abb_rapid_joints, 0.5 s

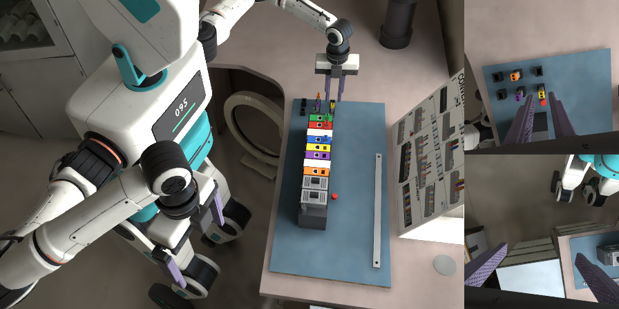R joints 139 56 -104 107 -56 108 -127, 360 -275 412, 0 0 -100, 0 100 0, 128. L joints 83 91 -95 105 87 -78 -57, 355 495 101, 0 0 -100, 95 32 0, 27. Torso joints 306. Base. Camera 658 -513 1138, -38 50 -78, 87 48 -11
T_ROB_R: MoveAbsJ [139.5,56.5,-104.4,106.9,-55.8,108.0,-127.4], vmax, fine, tool0;
T_ROB_R: g_MoveTo 128.0;
T_ROB_L: MoveAbsJ [82.8,90.6,-95.5,105.1,86.7,-77.6,-56.7], vmax, fine, tool0;
T_ROB_L: g_MoveTo 26.9;
Set_torso [305.6];
Set_base [0.0,0.0,0.0];

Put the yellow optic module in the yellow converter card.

T_ROB_R: MoveAbsJ [139.4,56.4,-104.4,106.9,-55.9,108.0,-127.4], vmax, fine, tool0;
T_ROB_L: MoveAbsJ [81.2,89.9,-96.6,104.5,85.9,-74.9,-56.2], vmax, fine, tool0;
